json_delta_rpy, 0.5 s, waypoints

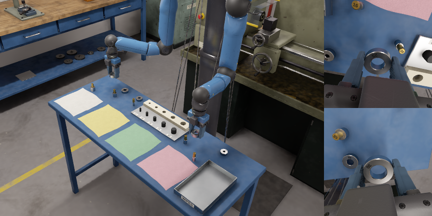R 350 -435 101, 0 0 -100, 0 -100 0, 54. L 442 271 96, 0 0 -100, 0 -100 0, 49. Base. Camera 1488 921 1141, -62 -52 -59, -66 75 3

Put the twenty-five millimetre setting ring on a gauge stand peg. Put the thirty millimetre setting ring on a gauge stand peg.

{"right": {"position": {"x": 44.2, "y": 185.7, "z": 2.3}, "rotation": {"roll": 0.2, "pitch": -0.1, "yaw": 0.1}, "grip": 0.47}, "left": {"position": {"x": 8.4, "y": -169.0, "z": -2.3}, "rotation": {"roll": -0.2, "pitch": -0.1, "yaw": 0.0}, "grip": 0.42}, "base": {"forward": 0.1, "left": 0.0, "turn_left": 0.0}}
